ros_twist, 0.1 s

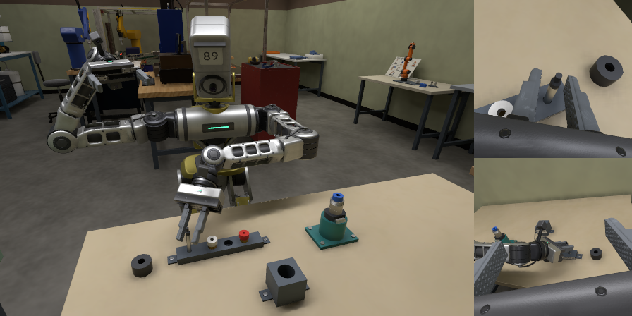R 283 -269 366, 88 41 -22, 42 -91 -3, 110. L 548 -143 61, 73 -39 -57, -48 -88 -1, 27. Base. Camera 1049 -140 484, -89 20 -42, 22 98 0

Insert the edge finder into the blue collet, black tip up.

right_twist: {linear: {x: 0.000, y: 0.000, z: 0.000}, angular: {x: 0.00, y: 0.00, z: 0.00}}
right_gripper: {position: 0.110}
left_twist: {linear: {x: 0.002, y: 0.001, z: -0.006}, angular: {x: 0.00, y: 0.00, z: 0.00}}
left_gripper: {position: 0.000}
cmd_vel: {linear: {x: 0.000, y: 0.000}, angular: {z: 0.00}}
